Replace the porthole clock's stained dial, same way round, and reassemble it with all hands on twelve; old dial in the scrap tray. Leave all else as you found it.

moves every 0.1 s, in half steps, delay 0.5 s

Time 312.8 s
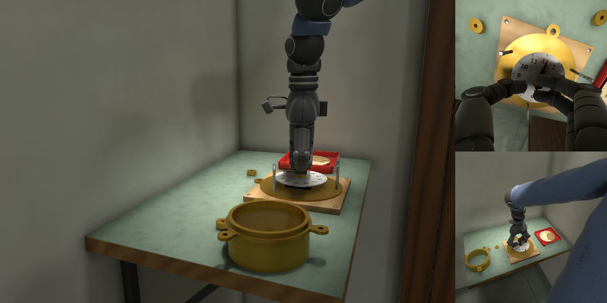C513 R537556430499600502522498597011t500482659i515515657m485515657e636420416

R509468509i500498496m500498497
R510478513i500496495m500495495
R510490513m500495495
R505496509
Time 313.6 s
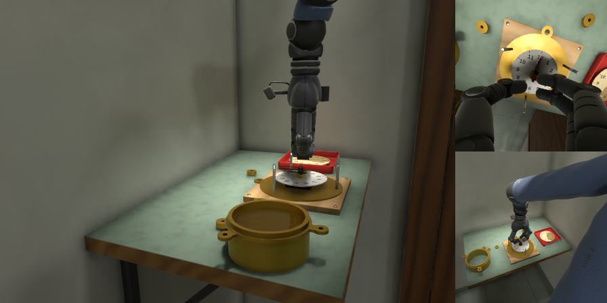C513 R539549433500600500522500598014t500482659i515517661m485518661e640417414

R495472489500504500500
R487450472500512500500t500495500i500504500m500504500e503478480
R472448438500536500500t500487500i500513499m500513499e490480481
R457466406500562500500t500481503i500520505m500520505e476498499
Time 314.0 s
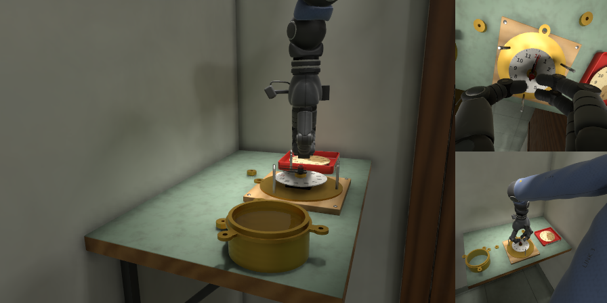C513 R539549433500600500522500598013t500482659i515517661m485517661e640417414

R452484399500574500500t500481512i500525518m500525518e469520518
R454494403500576500500t500475517i500522515m500522515e465526522
R457500406500576500500t500474513i500524510m500524510e458522515
R456504402500578500500t500473506i500526503m500526503e450518512
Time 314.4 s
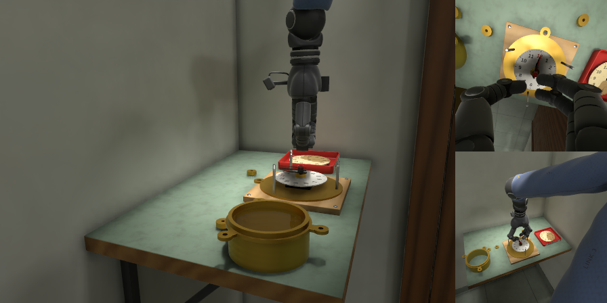C513 R536541427500600500533500594023t500476659i515522660m485522660e639413410

R456508404500574500500t500474501i500529501m500526501e447532521
R460522416498562502500t500473500i500526500m500528500
R468532431498548502500i500518499
R481530455498528500500t500490499
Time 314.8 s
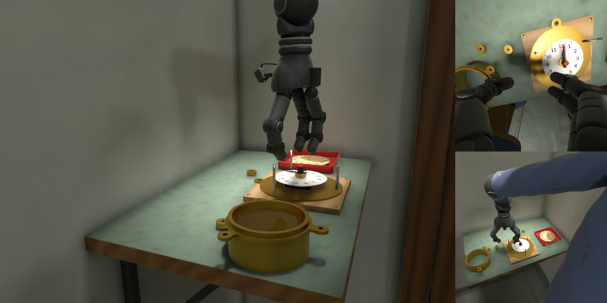C513 R525540405500600501582499558091t500442676i515555678m485555678e632416413

R489520474500512500500t500496500
R495510489
R499502496t500499500
Rt500501500
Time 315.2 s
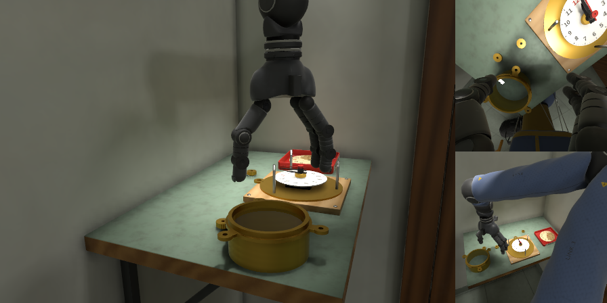C513 R518544390500600501597500523150t500413677i515585678m485586678e620422416

hold
R498498498
hold
hold
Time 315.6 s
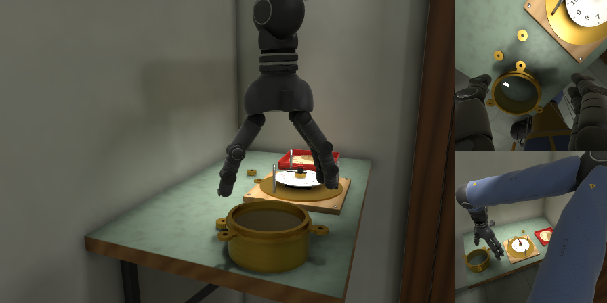C513 R517547387500600501599500517152t500409677i515588678m485588678e617424417

R491490477
R480482453
R472488436500502500500
R470500432
R478510449
R488510470
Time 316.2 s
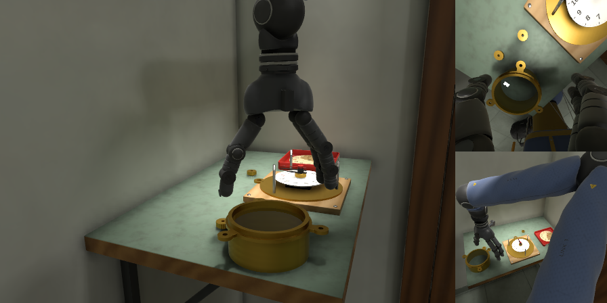C513 R516547385500600500598500517152t500411677i515588678m485588678e616424417

R496506485
hold
hold
hold
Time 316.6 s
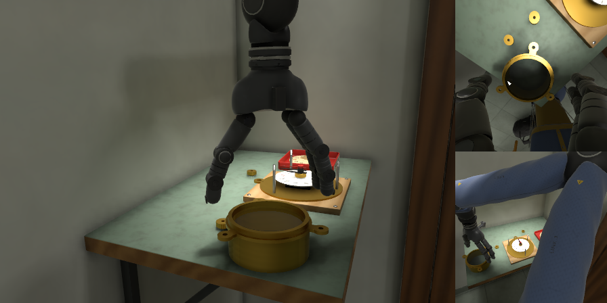C513 R511546373500600501599500517152t500411677i515588678m485588678e607423414

hold
R498498498
hold
hold
R498516498
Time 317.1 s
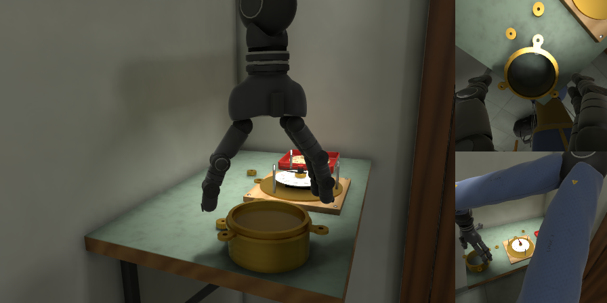C513 R511547371500600500599500517152t500411677i515588678m485588678e606424414

R498536498
R498546498e482526514
R498544498e484524512
R499534496500500500500e488522513
R501526496e493520511
R500518498e495514507
R500512498
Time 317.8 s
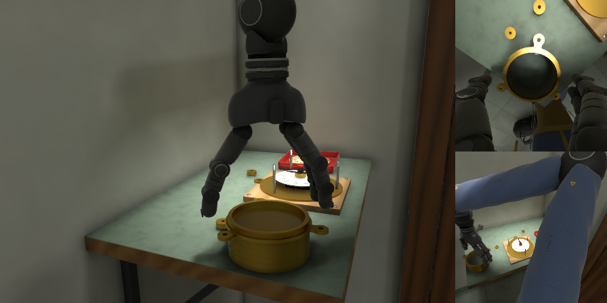C513 R511552371500600500599500517152t500411677i515588678m485588678e603427416

R498506498
hold
hold
Rt500504500i500495500m500496500
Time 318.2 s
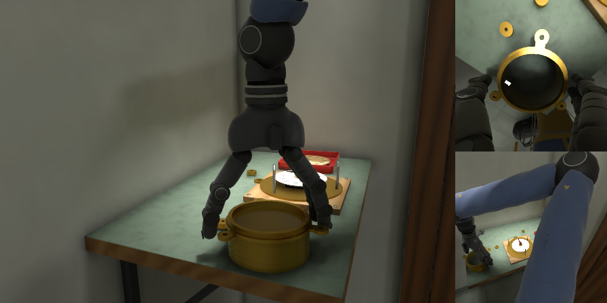C513 R510559371500600500599500517152t500411677i515588678m485588678e601431417

Rt500505500m500495500
Ri500495500m500496500
Rt500503500i500495500m500496500
Rt500503500i500495500m500496500
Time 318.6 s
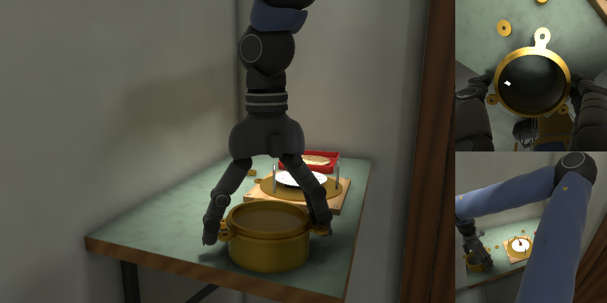C513 R510561371500600500599500517145t500415677i515583678m485583678e601431418

Rt500503500i500495500m500496500
Rt500503500i500495500m500496500
Rt500503500i500495500m500496500
Rt500503500i500495500m500497500
Rt500503500i500495500m500497500
Rt500503500i500500499m500497500
Rt500503499i500501500m500497499
Rt500504499m500497499
Rt500504500m500496500
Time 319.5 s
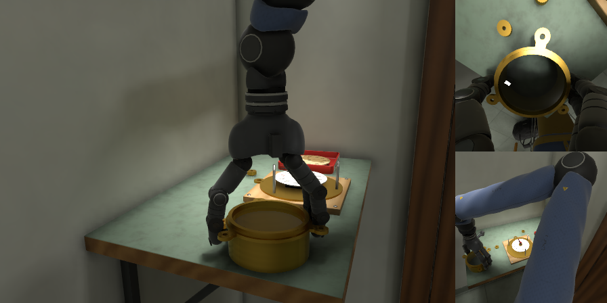C513 R510561371500600500599500517131t500421677i515573678m485576679e601431418

Rt500504500m500495500
Rt500506501i500493501m500494501
Rt500514502i500487502m500488502
Rt500521502i500482502m500482502
Ri500484502
Rt500521501i500483501m500482501
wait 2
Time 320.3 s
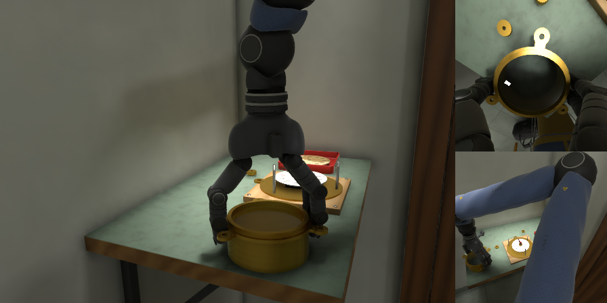C513 R510561371500600500599500517120t500428677i515570678m485570678e601431418

R505480509
R509462521
R519442545
R526432564
R532424579
R536426583e582466492
R539436592e577472494
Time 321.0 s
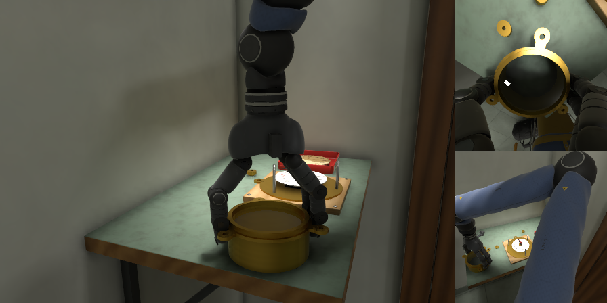C513 R511558373500600500599500517119t500429677i515571678m485570678e604429417

R540452600e571484497
R543472606e564498504
R545486606e558504505
R545494606e551508509
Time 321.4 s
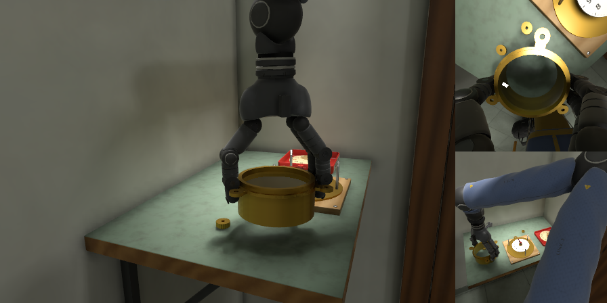C513 R518543389500600500599500517119t500429677i515571678m485570678e621423417

R542498600502498498500e541510507
R536498585e531510506
R526498564e524508505
R517498540e513506506
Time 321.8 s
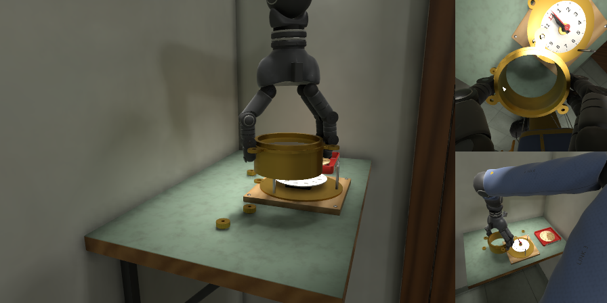C513 R526537409500600499599500517119t500429677i515571678m485570678e635421417

R509498523e505504505
R503500508e502504502
R500498502500500500500e500504502
Re500502502
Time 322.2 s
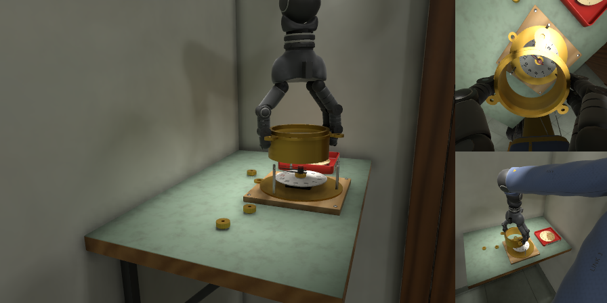C513 R535537429500600499598500518119t500429677i515571678m485570678e643423418

hold
hold
hold
hold
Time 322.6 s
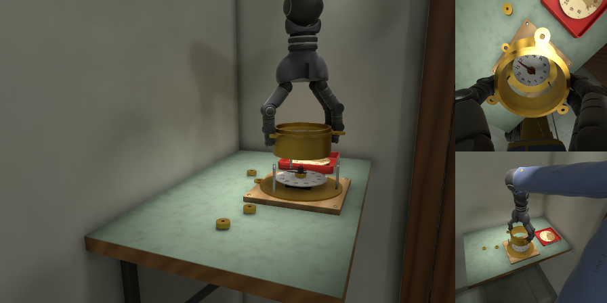C513 R537537434500600500598500518119t500429677i515571678m485570678e644424418

R497518496
R497540494
R497548496502500498500
R498536498
R499526496
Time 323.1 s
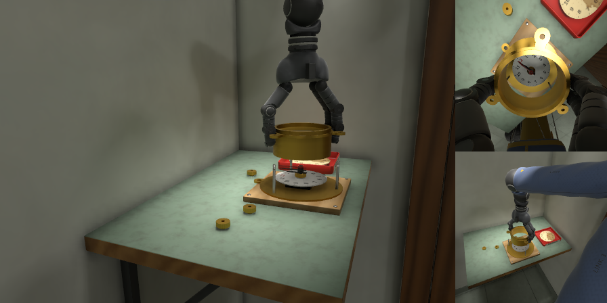C513 R537537434500600500598500518119t500429677i515571678m485570678e644423418

R501518496
R499510496
R498506498
hold
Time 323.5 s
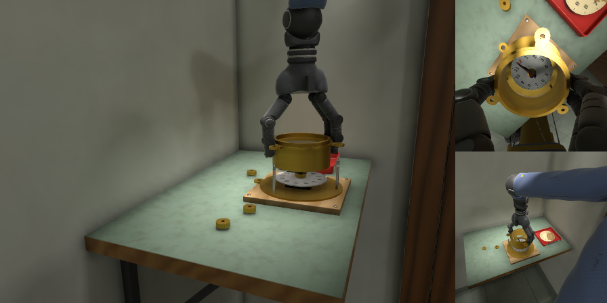C513 R537546434501600500598499518119t500429677i515571678m485570678e642428422

hold
hold
hold
hold
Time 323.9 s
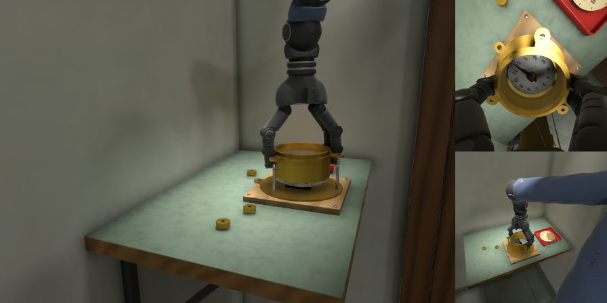C513 R537550433501600500598499518119t500429677i515571678m485570678e641430423

R500500498
R500502498500502502500
R500504498
R500502498
R498504498
R498504498
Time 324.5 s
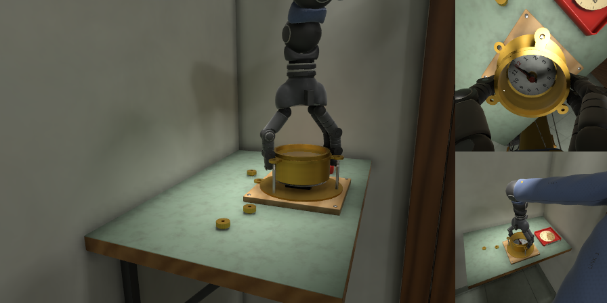C513 R537550434501600500598499518119t500429677i515571678m485570678e641430423

R498508498
R498508498500500500500
R498508498e496506503
R500508498e496504501
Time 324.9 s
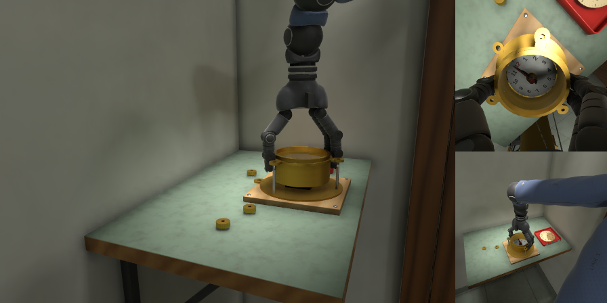C513 R537552434500600500599500517119t500429677i515571678m485570678e642432424

R500506498
R498504498
hold
hold
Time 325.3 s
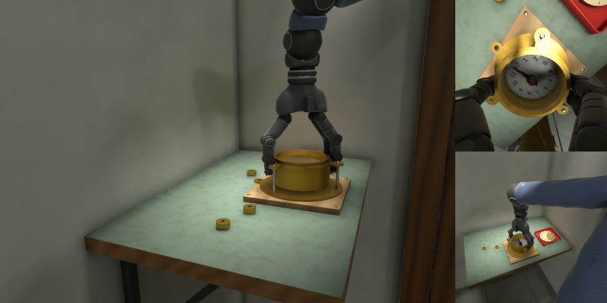C513 R537555434500600500599500517119t500429677i515571678m485570678e642433425

hold
Rt500510501i500491501m500490501
Rt500499500i500500501m500500501
R500498498t500499500i500501500m500501500
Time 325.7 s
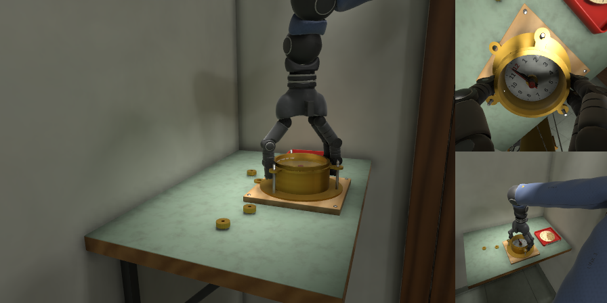C513 R537556434500600500599500517119t500429677i515571678m485570678e641433425

R500496498t500498500i500503500m500503500
Rt500497501i500503500m500503500
R499494496t500493500i500508500m500508500
R499486496t500490500i500509500m500509500
R498478498t500493500
R498464498
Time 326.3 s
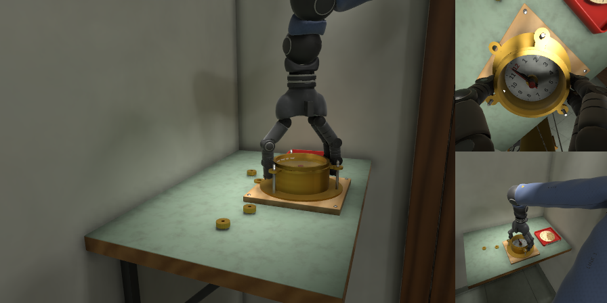C513 R537556434500600500599500517125t500425676i515573678m485573678e641433425

R498452498
R498448498
R500454498
R500472498
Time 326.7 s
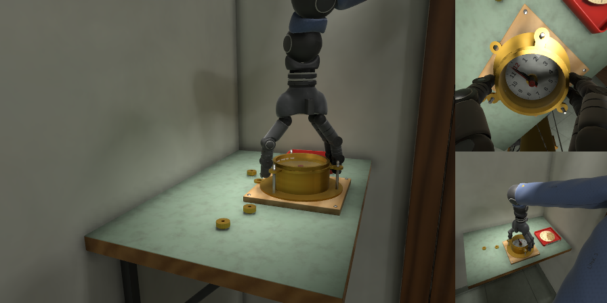C513 R537554434500600500599500517143t500416676i515582678m485582678e642432424

R498488498
hold
hold
R493490491t500505500i500497500m500496500
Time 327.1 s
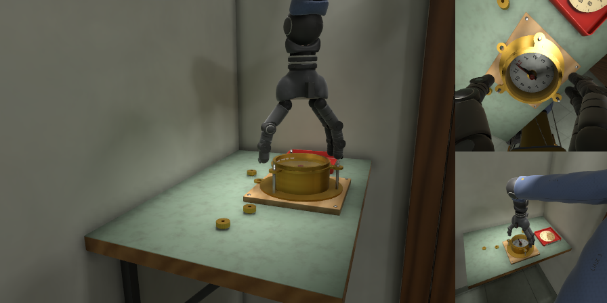C513 R537544434500600500599500517145t500416677i515583678m485582678e643428421

R484482482t500513500i500489500m500488500
R471482472500506500500i500489500m500488500e475490493
R460488463500512500500t500508500i500489500m500489500
R451492454500518500500t500504500i500489500m500488500
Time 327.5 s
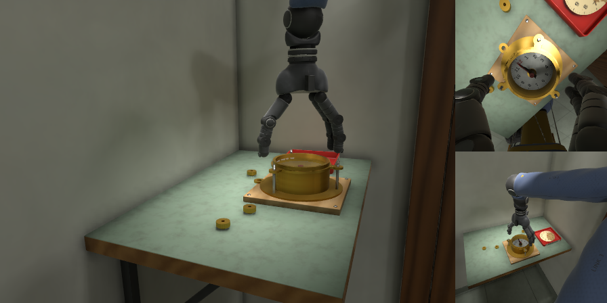C513 R537543434500600500599500517145t500416677i515583678m485582678e643427421

R448494451500522500500t500504500i500489500m500488500
R444496449500526500500t500506500i500489500m500488500
R442496446500530500500t500508500i500489500m500488500
R443498444500532500500t500508500i500489500m500488500
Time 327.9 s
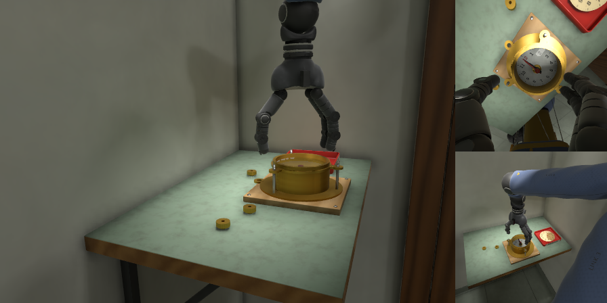C513 R532541429500600500599500513119t500428677i515571678m485570678e639425419

R443498444500532500500t500509500i500489499m500488495
R442496446500534500500t500509500i500488493m500488489e442506495
R442496446500534500500t500509500i500488488m500487483e440506492
R441498444500534502500t500509500i500487484m500489487e441498487
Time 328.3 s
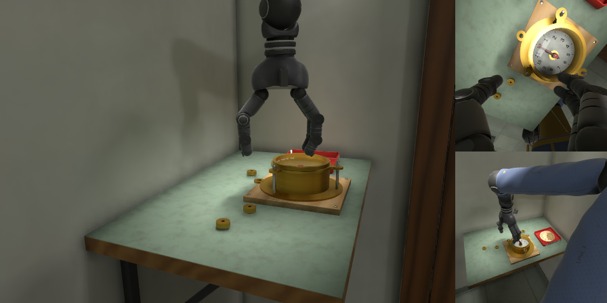C513 R520540418500600500600500494099t500435677i515557678m485555678e628426420

R442500446500534502500t500511492i500489488m500490493e441484474
R444506447500534500500t500512488i500490494m500490498e441490476
R448516449500534500500t500512483i500491498m500494499e441512488
R457536460500532502500t500511489i500494500m500495500e449532506
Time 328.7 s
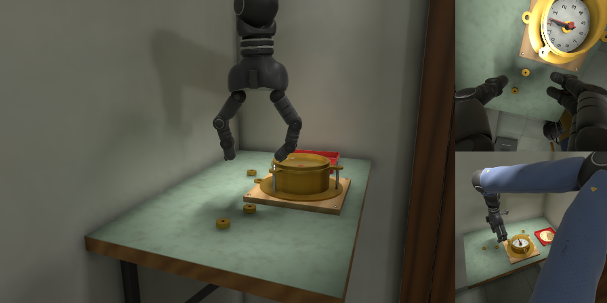C513 R508540407501600500595500470071t500446677i515541672m485538667e615426418

R469554472500530502500t500509494i500495500m500497500
R484564484500528502500t500507498i500497500
R493566491500524500500t500505500
R498556498500518500500t500504500m500499500
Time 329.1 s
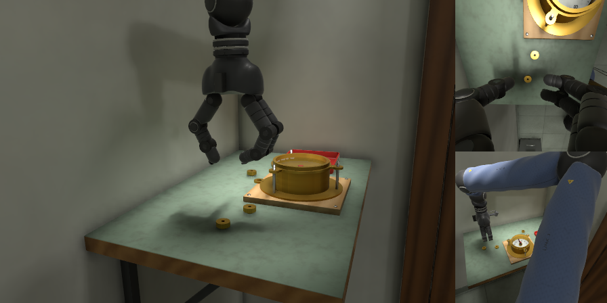C513 R497542397501600500585499447043t500461665i515528660m485526660e602425414

R500546498500514500500t500504500
R500534498500510502500t500506498i500496499m500497499
R500526498500506500500t500501499i500498499m500499499
R500516500t500504498i500496498m500496498
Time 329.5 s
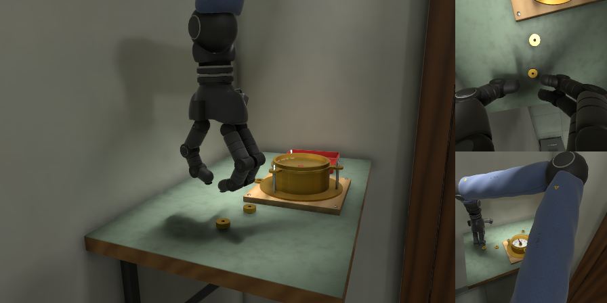C513 R492554393500600500572500431029t500471658i515523660m485523660e594434417

R498510498t500499501i500502500m500501500
R499504496i500502501m500502501
hold
hold
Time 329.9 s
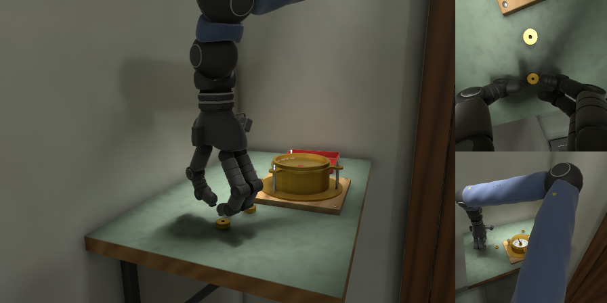C513 R492563393500600500567500425022t500476657i515521660m485521659e593440421

hold
hold
R500510498
R502520498e499510506
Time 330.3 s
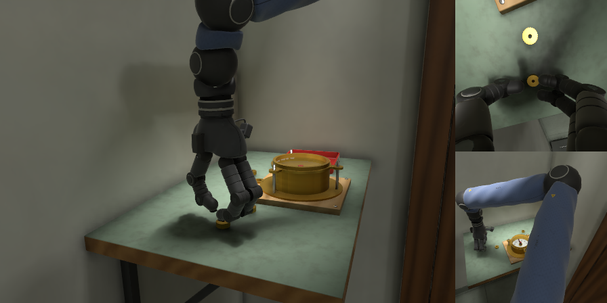C513 R492564393500600500567500425024t500476658i515522660m485522660e592441421

R502522498
R498516498
R498512498
R498508498
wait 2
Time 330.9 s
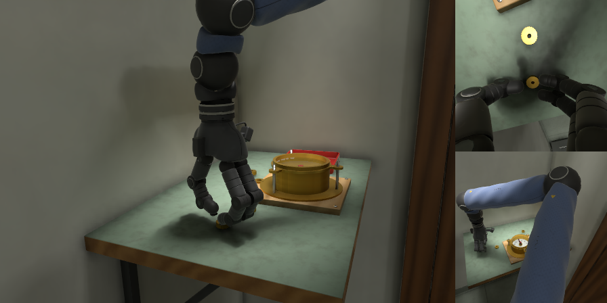C513 R493567393501600500567499425024t500476658i515522660m485522660e592443421

Rt500505500i500496500m500496500
Rt500506500i500495500m500495500
Ri500495500
Rt500499500i500499500m500499500
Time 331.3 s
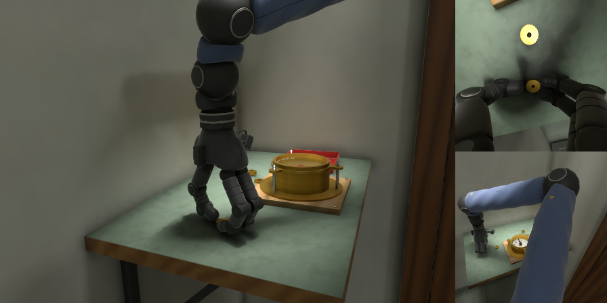C513 R493570393500600500567500425024t500476658i515522660m485522660e591444422

Rt500500499i500499499m500499499
Rt500503498i500497498m500498499
Rt500505497i500496498m500497498
R500494498
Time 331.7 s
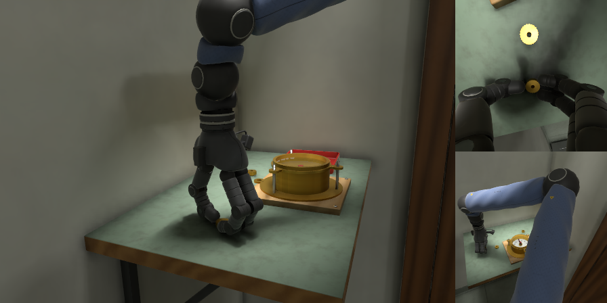C513 R493570393500600500567500425017t500480659i515519660m485519660e591444422

R500488498t500505498i500496498m500496498
R498482498m500496499
R498478498
R498480498
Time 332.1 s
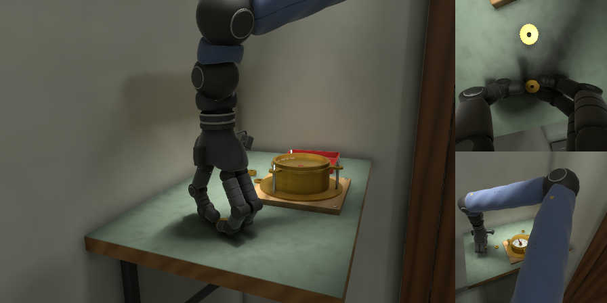C513 R493570393500600500567500425016t500480658i515518660m485519660e591444422

R498486498i500495499
R498492498
hold
hold
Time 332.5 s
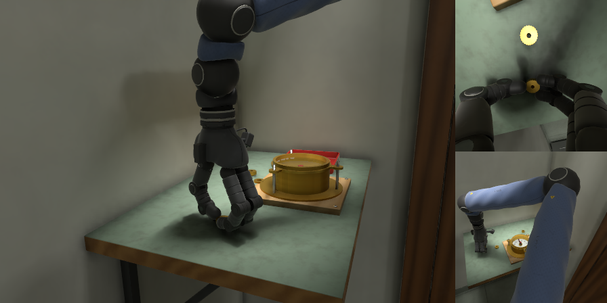C513 R493568393500600500567500425015t500481658i515518659m485518659e592442421

hold
R513482512500480500500
R525464525500456500500
R534454533500434502500e550454490
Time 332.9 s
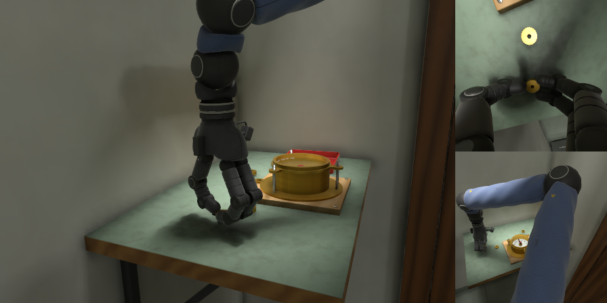C513 R493565393500600500567500425015t500481658i515517660m485518659e592441421

R536456533500416500500e548448484
R534460533502408500500e543450481
R530462532500406500500e539452479
R530464532500408498500
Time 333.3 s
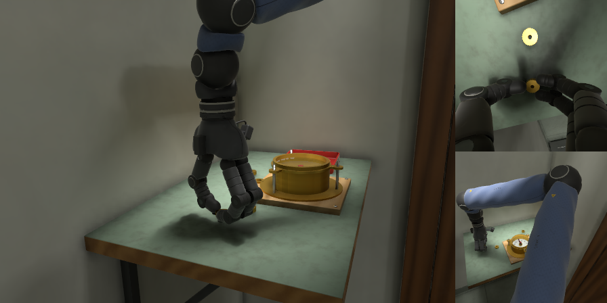C513 R495562396500600500577500436015t500480658i515517660m485518659e596438421

R528466530500408498500
R529468528500408500500
R530470532500406500500e535460476
R534470535500406500500e534458472
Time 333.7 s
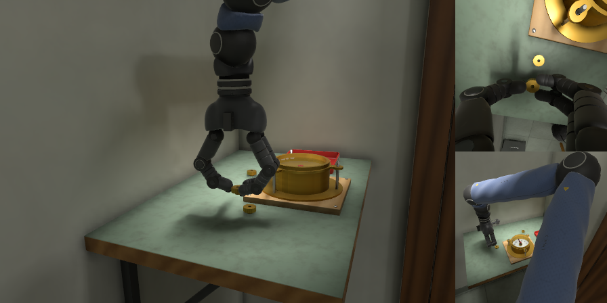C513 R502555402499600500599501486015t500480658i515517660m485518659e606427416

R536472535502408500500e532460474
R538474537502410500500e533466476
R539474541500416498500e533470478
R536478537500438498500e526478483
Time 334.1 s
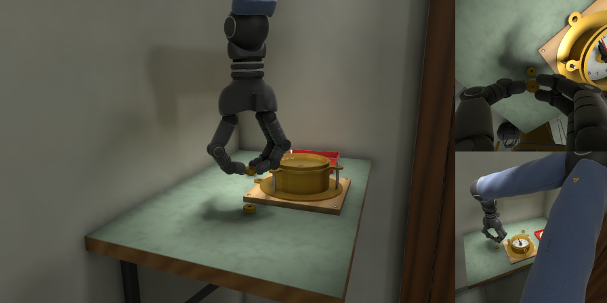C513 R508548409500600500586500551015t500480658i515517660m485518659e613418411

R525484525500466500500e519486490
R513492512500488500500e510496497
Re502502502
hold
